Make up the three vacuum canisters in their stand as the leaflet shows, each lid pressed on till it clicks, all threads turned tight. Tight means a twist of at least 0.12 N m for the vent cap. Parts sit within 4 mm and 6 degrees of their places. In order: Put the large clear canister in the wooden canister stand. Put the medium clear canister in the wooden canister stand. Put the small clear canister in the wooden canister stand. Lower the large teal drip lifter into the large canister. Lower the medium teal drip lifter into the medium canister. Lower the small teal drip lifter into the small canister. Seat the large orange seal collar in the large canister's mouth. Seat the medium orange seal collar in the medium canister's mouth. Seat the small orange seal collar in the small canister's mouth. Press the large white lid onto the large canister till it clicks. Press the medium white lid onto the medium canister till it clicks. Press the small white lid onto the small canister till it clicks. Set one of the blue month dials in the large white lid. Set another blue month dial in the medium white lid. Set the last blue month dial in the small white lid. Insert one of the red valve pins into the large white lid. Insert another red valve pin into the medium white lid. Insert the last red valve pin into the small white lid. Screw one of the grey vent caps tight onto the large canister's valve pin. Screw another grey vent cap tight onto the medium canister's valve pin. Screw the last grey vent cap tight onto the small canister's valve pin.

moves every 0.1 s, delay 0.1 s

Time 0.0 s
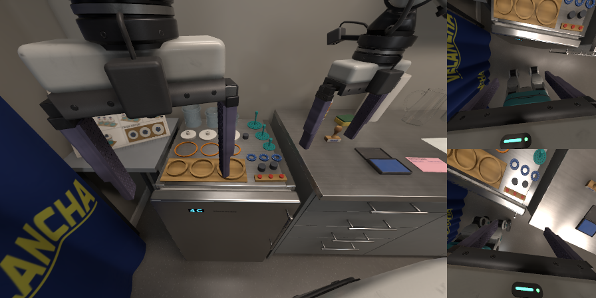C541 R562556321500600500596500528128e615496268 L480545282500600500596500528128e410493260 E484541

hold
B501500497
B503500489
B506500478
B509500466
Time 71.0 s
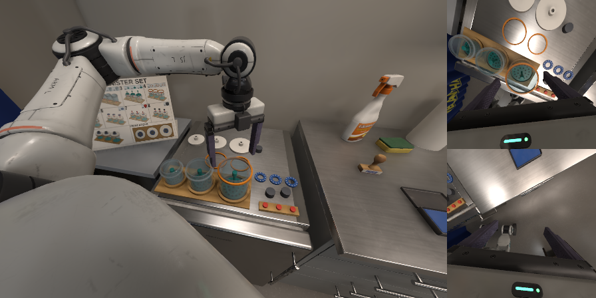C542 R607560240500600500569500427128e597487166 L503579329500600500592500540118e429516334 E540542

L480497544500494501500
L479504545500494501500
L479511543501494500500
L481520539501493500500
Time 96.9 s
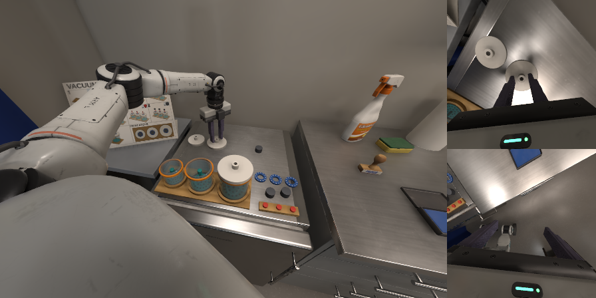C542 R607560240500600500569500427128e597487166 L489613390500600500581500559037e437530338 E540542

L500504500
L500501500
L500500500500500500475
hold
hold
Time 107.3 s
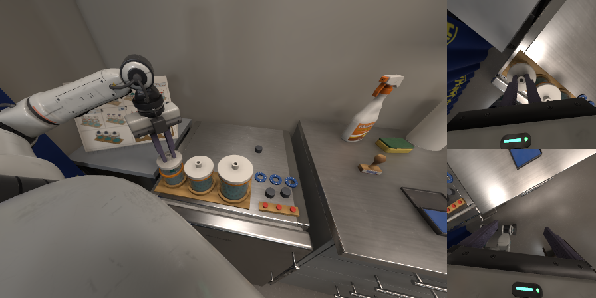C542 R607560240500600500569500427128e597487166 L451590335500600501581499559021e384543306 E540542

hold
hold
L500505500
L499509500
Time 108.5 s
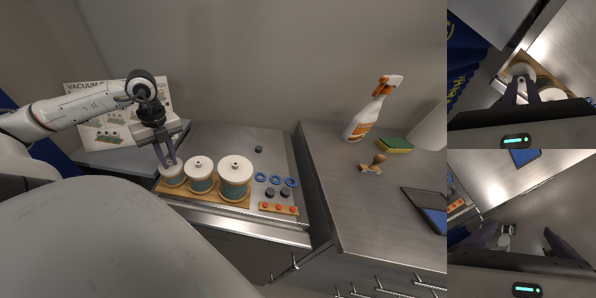C542 R607560240500600501569500427128e597487166 L450596335500600501581500559021e383544304 E540542

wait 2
L499506500
L499502500
L499501500
hold
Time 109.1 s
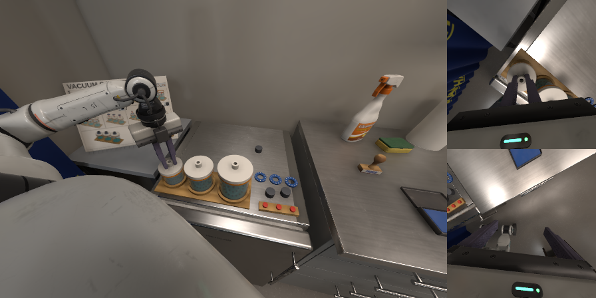C542 R607560240500600500569500427128e597487166 L450596335500600500581500559021e383543304 E540542

hold
hold
L500501500499500500512
hold
hold
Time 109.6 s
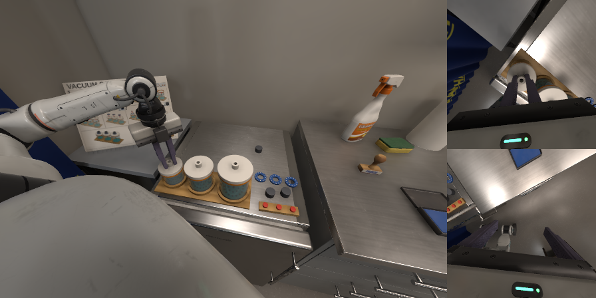C542 R607559240500600500569500427128e597487166 L450596335500600500581500559021e383543304 E540542

hold
hold
hold
L500494499
L502482499
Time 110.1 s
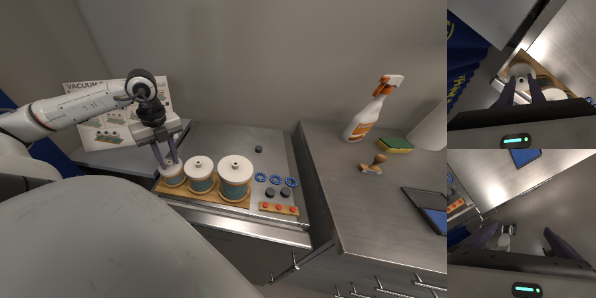C542 R607560240500600500569500427128e597487166 L450596334500600500581500559033e383543304 E540542

L513473500500497500500
L529471500500494500500
L541473499500492501528
L548478499500491500500
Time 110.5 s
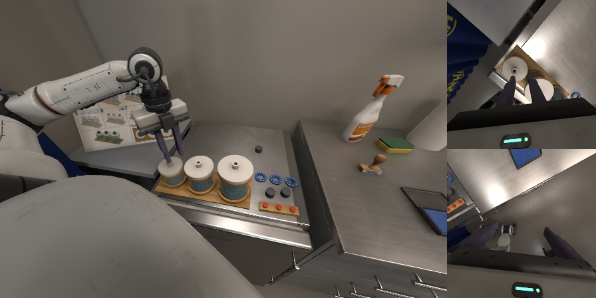C542 R607559240500600500569500427128e597487166 L459584334500600500577500564033e388538311 E540542

L550483499500491500500e537465530
L551486499500492499500
L552487499500492499500
L552489499500491499500
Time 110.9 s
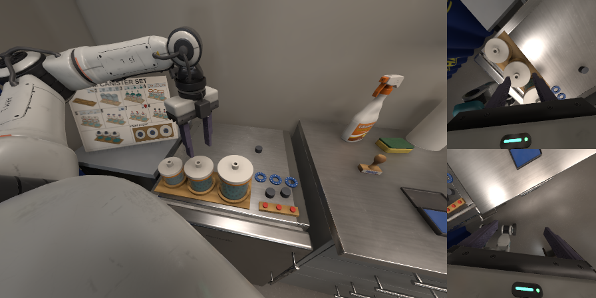C542 R607560240500600500569500427128e597487166 L481577334499600500568500573061e405523325 E540542

L553491499500491499500
L553494499500491499500
L553497499500491499500
L553499499500492499500e549485504
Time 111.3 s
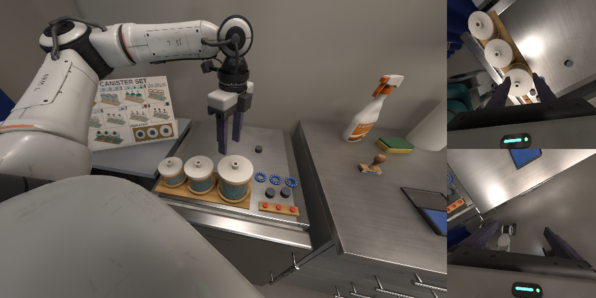C542 R607560240500600500569500427128e597487166 L504573333499600500557501582061e428512332 E540542

L553502499501492499500
L553505500501491499500
L553509500500491498500
L552513500501492498500
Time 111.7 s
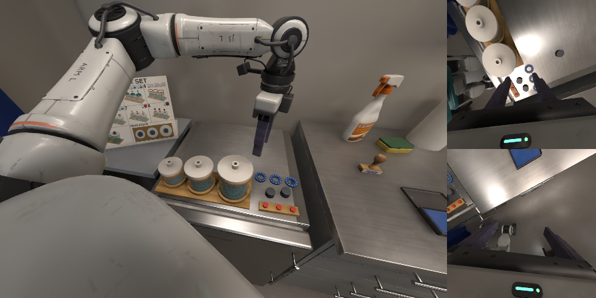C542 R607559240500600500569500427128e597487166 L531575332499600499544501590061e456508333 E540542

L549519500501492499500
L546525500501491499500
L541532501501491499500
L536539501501492499500
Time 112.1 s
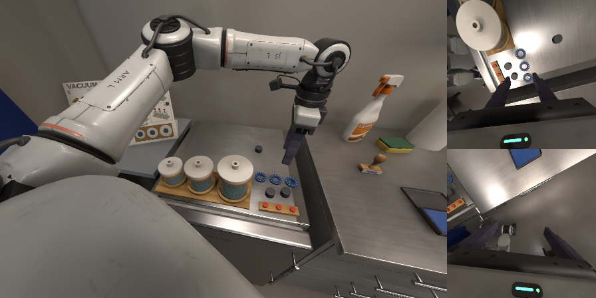C542 R607560240500600500569500427128e597487166 L551585331499600500531501595061e477513329 E540542

L528545502500492499500e528520492
L519549502500491499500e520523495
L512545502501492499500
L507538502501494499500
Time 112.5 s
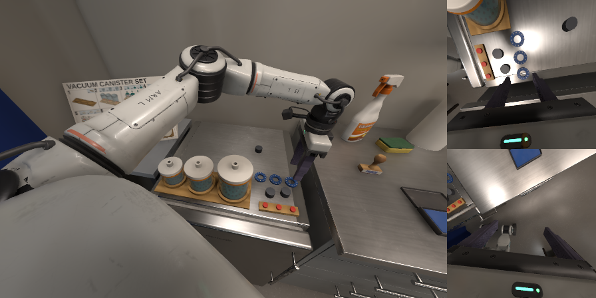C542 R607560240500600500569500427128e597487166 L560603331499600499520501598061e487521326 E540542

L503525502501496499500
L500511501
hold
hold
